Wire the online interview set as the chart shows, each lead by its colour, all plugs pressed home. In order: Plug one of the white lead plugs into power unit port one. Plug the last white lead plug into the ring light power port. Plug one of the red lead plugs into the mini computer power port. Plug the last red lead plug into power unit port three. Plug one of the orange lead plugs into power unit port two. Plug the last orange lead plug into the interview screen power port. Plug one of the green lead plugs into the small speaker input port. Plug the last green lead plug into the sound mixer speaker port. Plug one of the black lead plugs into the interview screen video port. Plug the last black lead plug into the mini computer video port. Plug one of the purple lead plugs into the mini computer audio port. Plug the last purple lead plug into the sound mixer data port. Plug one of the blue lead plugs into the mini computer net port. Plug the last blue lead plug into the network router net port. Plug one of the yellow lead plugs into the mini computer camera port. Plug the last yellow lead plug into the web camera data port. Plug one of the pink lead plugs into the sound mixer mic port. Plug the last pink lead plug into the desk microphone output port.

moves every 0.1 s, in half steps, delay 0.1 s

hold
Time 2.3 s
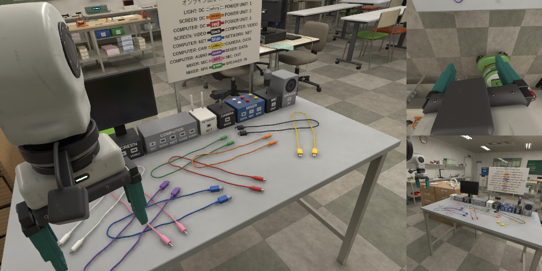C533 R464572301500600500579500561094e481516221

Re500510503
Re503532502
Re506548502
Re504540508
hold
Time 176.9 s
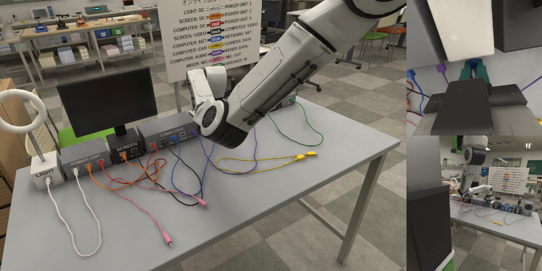C533 R499635475490598518588500548016e508577382

R492500514
R492500514
hold
R494500511
R497500508
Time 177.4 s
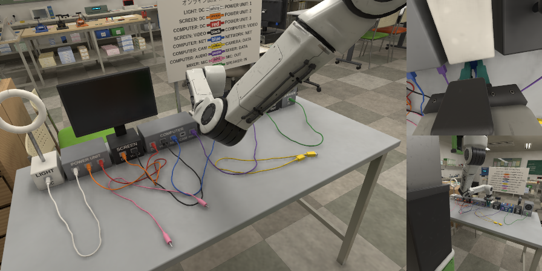C533 R499635476490598517588500548016e508577383

R498500506
R499500504
hold
hold
R499500502502500501510
R500500500502500501512
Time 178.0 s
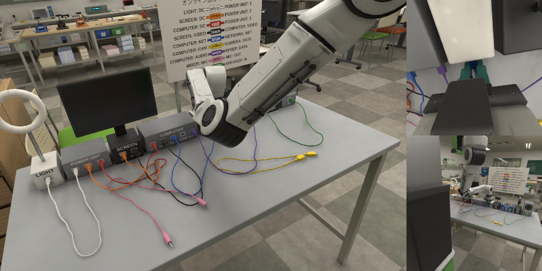C533 R499635476490598518588500548016e508577382

hold
hold
hold
R501496498
R505482494
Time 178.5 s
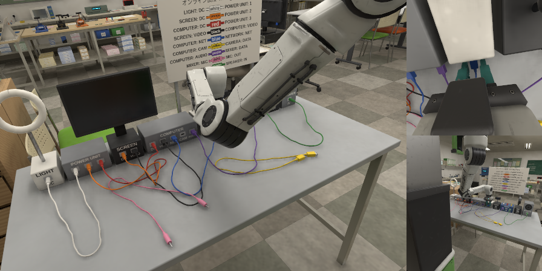C533 R499635476489598519588500548028e508577382

R512466489500506500500
R536458477500522500500
R561460464500540500503
R580472457498554499500e496502456
R590482454498562499500e494498459
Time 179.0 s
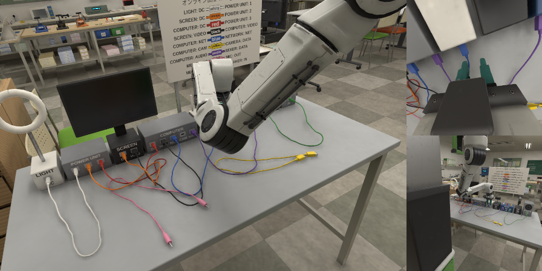C533 R506627472492598521594501534028e508578377

R596492453498564499500e493496464
R598498453498566499500
R598502453498566499500
R598504453498566499500
R598504453498566499500
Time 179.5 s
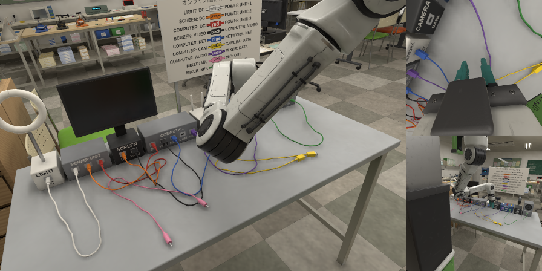C533 R533625458506598521596500472031e506577368

R598504453498568499500
R597506452498566499500
R597506452500566500500
R597506452500566500500
R598506453498566499500
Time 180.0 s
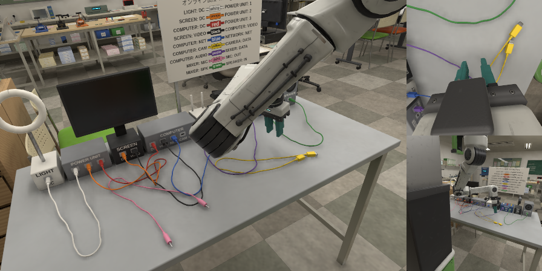C533 R559627446516598514563501422031e503574369

R593512456498564499500
R586516459500560500500
R571518465500550500500
R554516474498538499500
R532514485498524499500
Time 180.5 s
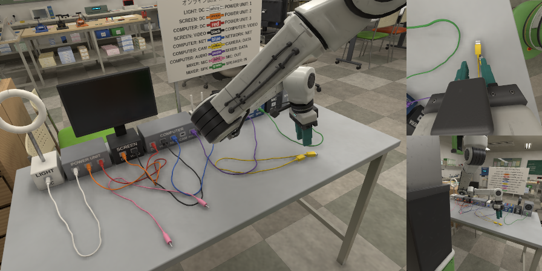C533 R581630435520598503515500401031e503573381

R517508491500512500500
R507504495500504500500
hold
R500500500
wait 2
R504510501500502510493
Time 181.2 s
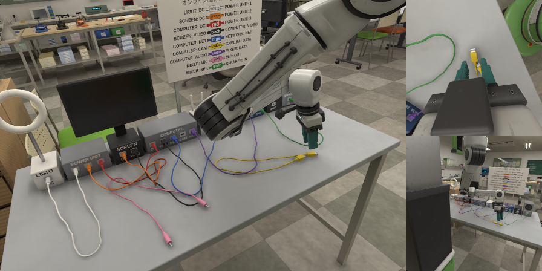C533 R584632434521598501507500400031e505574385

R507522501499502520500
R510530500500500526500e537522537
R507534501499500527500
R507536501499500520500
R503532500
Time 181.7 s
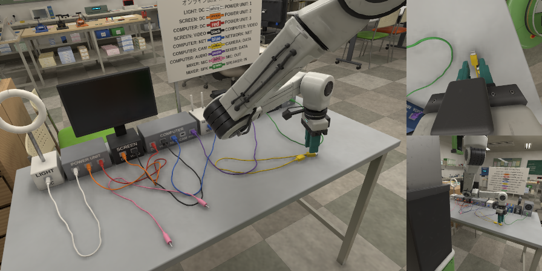C533 R586638434504600500506500400024e511577392

R493524499
R490516500500500497500
R490506500500500484500
R494498501501500473500
R496496499502500471500
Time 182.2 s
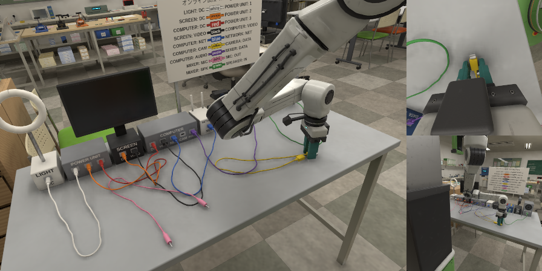C533 R585644434505600500506500400024e511577391

R500496500502500478500
R500498500502500488500
hold
hold
R500500500500500500476
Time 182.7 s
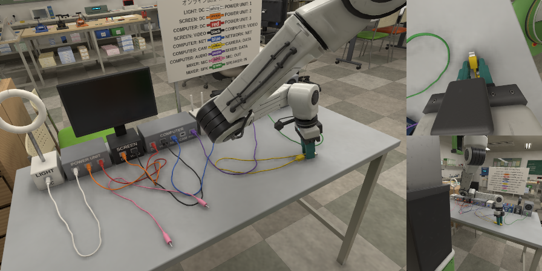C533 R584643434520598501506500400024e506575384

hold
hold
hold
R500498500
hold
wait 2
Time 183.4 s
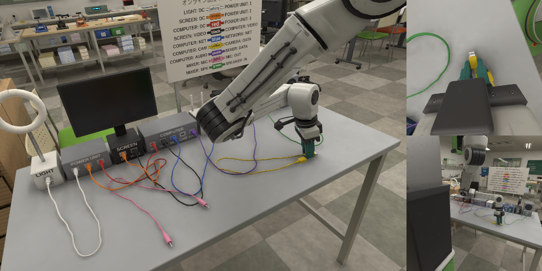C533 R584643434520598501506500400016e506575384

R500482500
R496462499498498499500
R476442504498486499500
R454430507500470500500e476484463
R428434514500454500500
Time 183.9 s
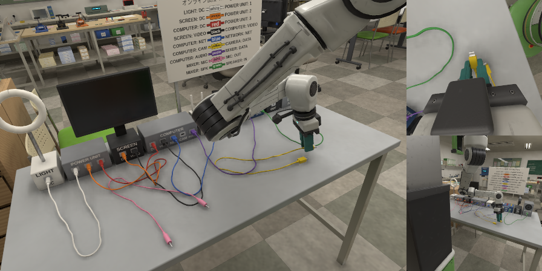C533 R581634435521598502513500401016e504573383

R408450516500442500500
R391472518500438500500
R384486521500438500500
R381496521500438500500
R380500522500438500500e505498435
